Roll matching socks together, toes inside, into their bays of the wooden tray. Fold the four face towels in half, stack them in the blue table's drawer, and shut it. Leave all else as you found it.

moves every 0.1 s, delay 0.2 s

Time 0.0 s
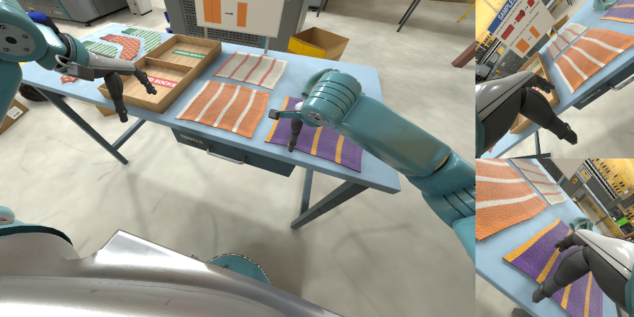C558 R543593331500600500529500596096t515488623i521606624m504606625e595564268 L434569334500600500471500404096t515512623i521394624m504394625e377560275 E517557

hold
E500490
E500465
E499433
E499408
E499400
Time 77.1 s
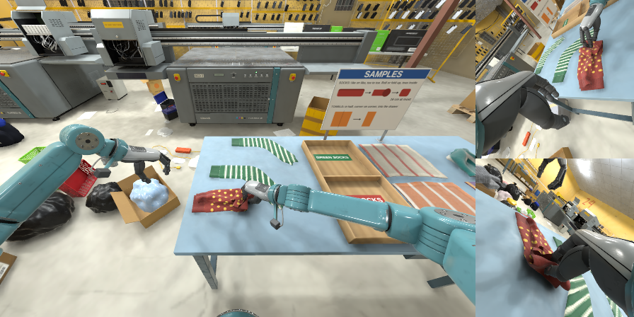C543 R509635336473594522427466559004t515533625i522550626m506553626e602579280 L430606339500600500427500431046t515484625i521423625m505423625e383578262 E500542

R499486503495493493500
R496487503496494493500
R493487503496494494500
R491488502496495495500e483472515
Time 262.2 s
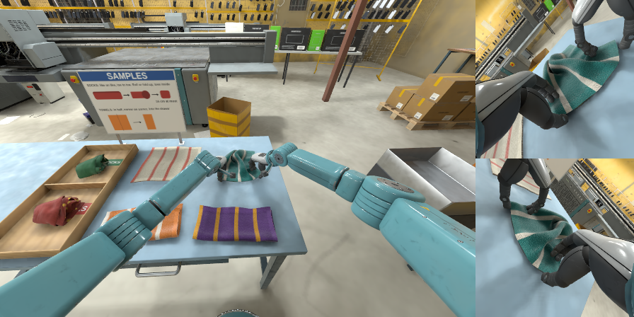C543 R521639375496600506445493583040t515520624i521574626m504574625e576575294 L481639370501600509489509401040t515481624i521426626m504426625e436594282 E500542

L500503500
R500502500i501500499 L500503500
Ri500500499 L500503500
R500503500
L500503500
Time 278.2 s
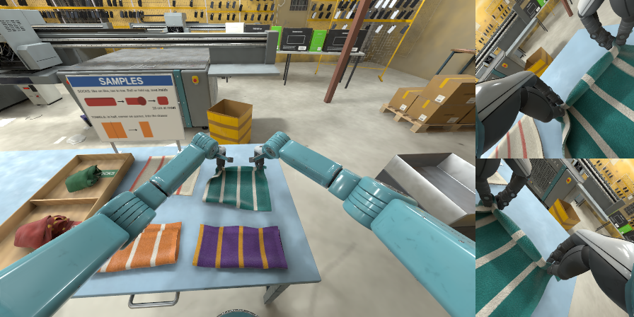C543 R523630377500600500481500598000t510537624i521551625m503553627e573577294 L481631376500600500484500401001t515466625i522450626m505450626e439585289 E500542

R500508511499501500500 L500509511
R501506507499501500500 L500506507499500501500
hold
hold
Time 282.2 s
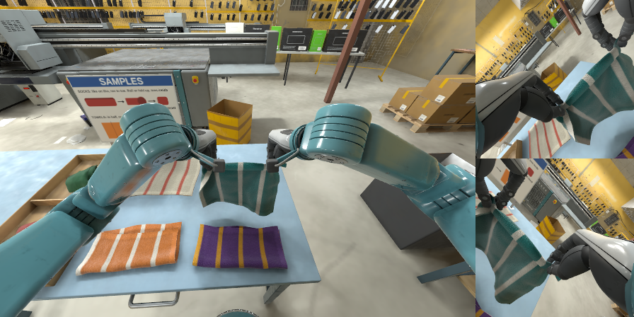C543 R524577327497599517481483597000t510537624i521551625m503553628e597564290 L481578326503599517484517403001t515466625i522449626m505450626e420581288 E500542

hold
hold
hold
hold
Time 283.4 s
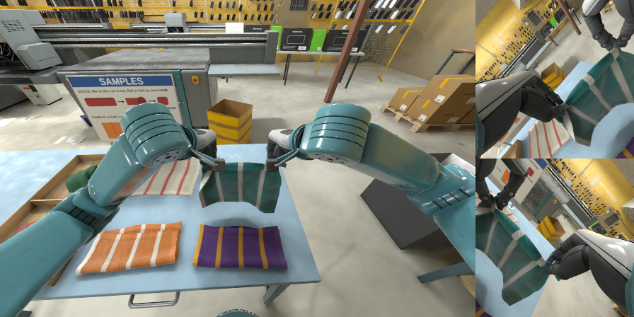C543 R524577327497599517481483597000t510537624i521551625m503553628e597564290 L481578326503599516484517403001t515466625i522449626m505450626e420581288 E500542

hold
hold
hold
hold
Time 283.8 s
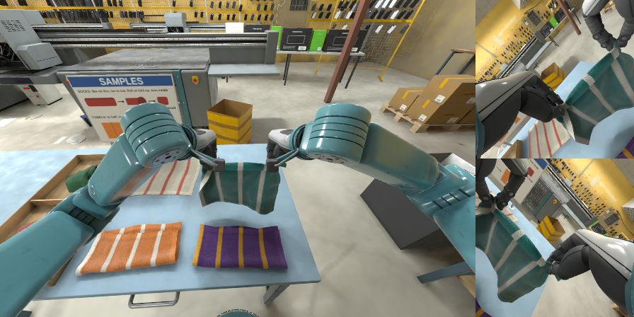C543 R524577327497599517481483597000t510537624i521551625m503553628e597564290 L481578326503599516484517403001t515466625i522449626m505450626e420581288 E500542

hold
hold
hold
hold
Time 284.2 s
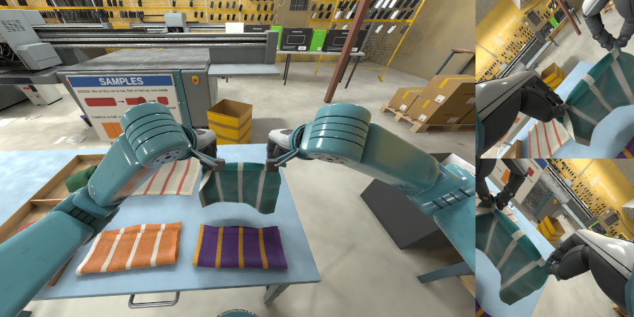C543 R524577327497599517481483597000t510537624i521551625m503553628e597564290 L481578326503599516484517403001t515466625i522449626m505450626e420581288 E500542

hold
hold
hold
hold
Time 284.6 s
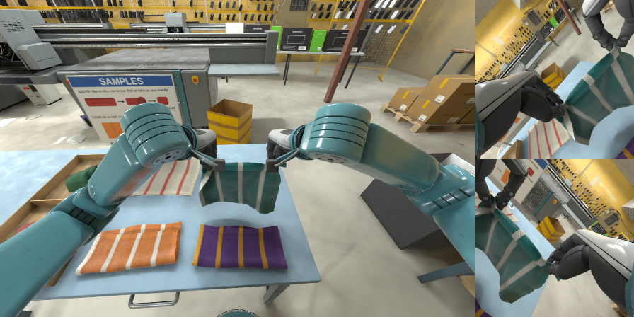C543 R524577327497599517481483597000t510537624i521551625m503553628e597564290 L481578326503599516484517403001t515466625i522449626m505450626e420581288 E500542

hold
hold
hold
hold
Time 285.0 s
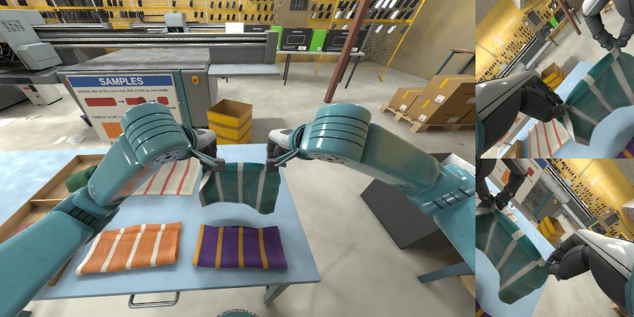C543 R524577327497599517481483597000t510537624i521551625m503553628e597564290 L481578326503599516484517403001t515466625i522449626m505450626e420581288 E500542

hold
R500503503 L500502503
R499506507 L500505507e493496500
R499509512 L500508512e489493501
R499510515499500501500 L500510515e491496500
R499511516 L500511516499500500500
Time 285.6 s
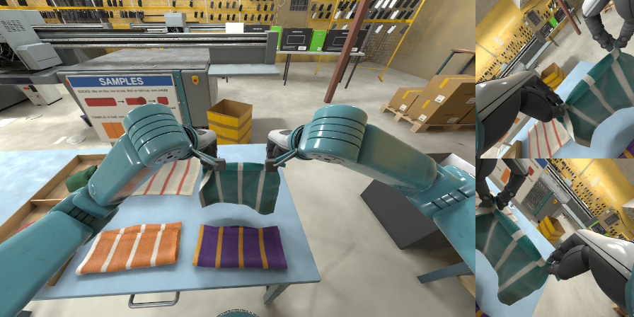C543 R524579329497599517481483597000t510537624i521551625m503553628e597565290 L481579328503599516484517403001t515466625i522449626m505450626e418579288 E500542

R499511515499500500500e499501500 L501511516
R499511515 L501511516499500500500
R499510516499500500500 L500511516499500500500
R500511516 L500511516499500500500
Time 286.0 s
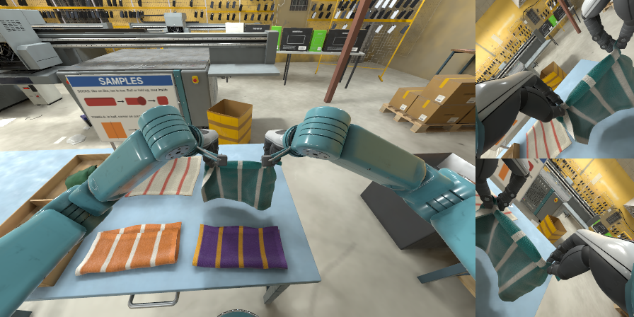C543 R524583334497599515481485597000t510537624i521551625m503553628e597566290 L481583334502599515484516402001t515466625i522449626m505450626e417579288 E500542

R500511516499500500500 L500511516499501500500
R500511515499500500500 L500511515499501500500
R500512515499500500500 L500511515499500500500
R500512515 L500512515
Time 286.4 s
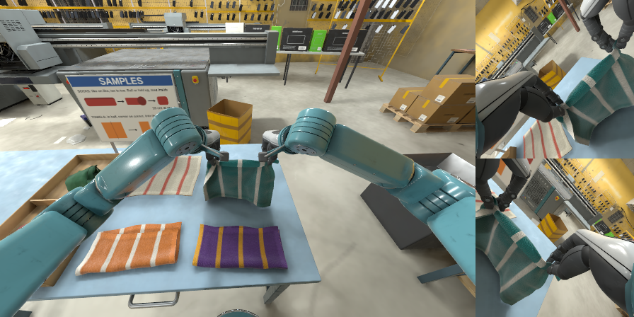C543 R523588342497599513481487597000t510537624i521551625m503553628e595568290 L481588342502599513484513402001t515466625i522449626m505450626e417580288 E500542

R500513515499500500500 L500513514499500500500
R500513514 L500513513
R500514513499500499500 L500514513
R500514513 L500514513499500500500
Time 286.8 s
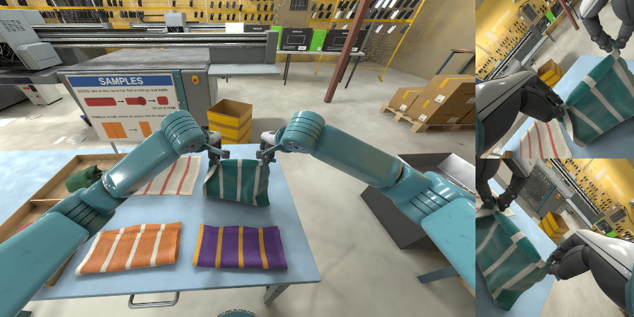C543 R523594349497599511481489598000t510537624i521551625m503553628e593569290 L481594348502599511484511402001t515466625i522449626m505450626e418581287 E500542

R500514513 L500515513
R501514512 L500514513
R500515512499500500500 L500514512500500500500
R500515512 L500514512499500500500
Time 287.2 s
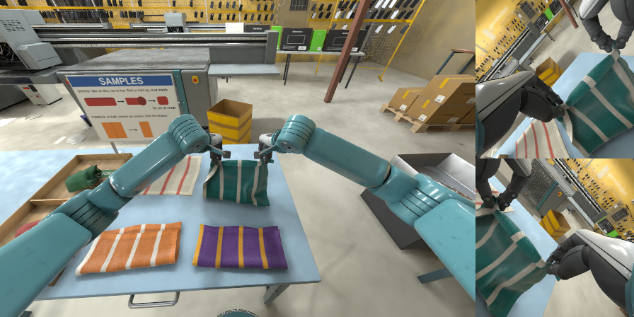C543 R523599354498599510481490598000t510537624i521551625m503553628e592571290 L481599353502599510484510402001t515466625i522450626m505450626e420582287 E500542

R500515512499500500500 L499515513
R500515513e495501502 L499515513499500500500
R500514513499500500500 L500515512
R500514512 L501514512499500500500
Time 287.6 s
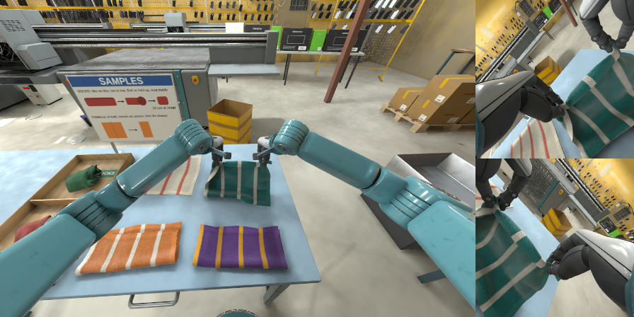C543 R523607359498600508481491598000t510537624i521551625m503553627e589573291 L481606359502600509484509402001t515466625i522450626m505450626e422583287 E500542

R500515512499500500500 L500515512
R500515512 L500515512499500500500
R500514512499500500500 L500515512
R500515512 L500514512499500501500
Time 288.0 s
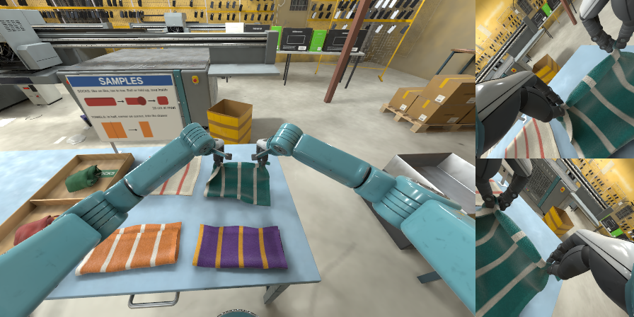C543 R523613365498600507481493598000t510537624i521551625m503553627e585574292 L481613364502600507484507402001t515466625i522450626m505450626e425584288 E500542

R500515512499501500500 L500515512499500501500
R500515512 L500515512499500500500
R500515512499500500500 L499515512499500500500
R500515512 L500514512499500500500
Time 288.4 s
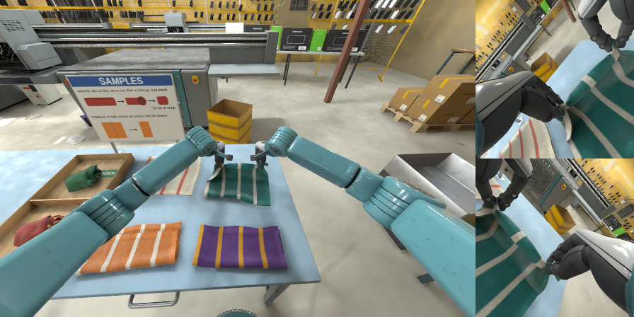C543 R523619370499600505482495598000t510537624i521551625m503553627e580575293 L481619370501600505484505401001t515466625i522450626m505450626e429583289 E500542

R500515512499500499500 L500515512499500500500
R500515512498500499500 L500515512499500500500
R499515512 L500515512499500500500
R500515512499500500500 L500515512499500500500
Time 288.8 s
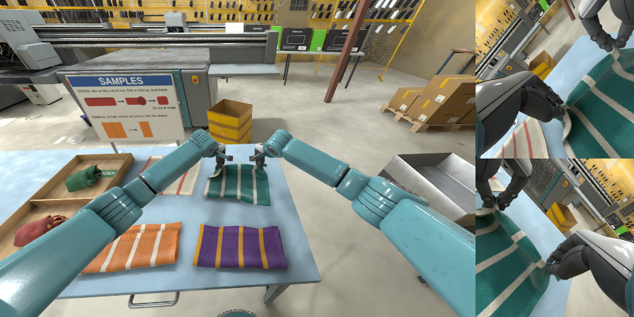C543 R523626375499600503481497598000t510537624i521551625m503553627e574576294 L481626375501600504484504401001t515466625i522450626m505450626e434582290 E500542

R500515511499500500500 L500515512498500500500
R500513511499500500500 L500514511
R500512510 L500512510499500501500
R500509508 L500509507
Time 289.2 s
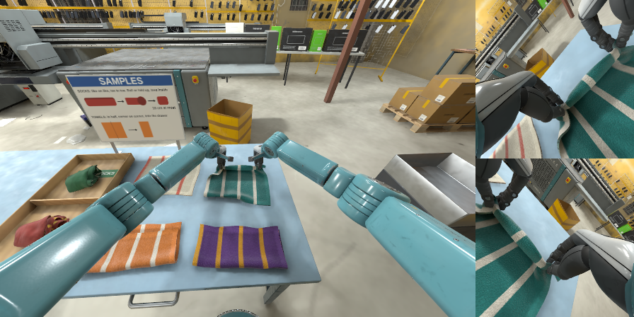C543 R523632379500600501481499598000t510537624i521551625m503553627e568575295 L481632379501600501484501401001t515466625i522450626m505450626e439580292 E500542

R500507505 L500506505
R500503503499500500500
R500501501
R500500500
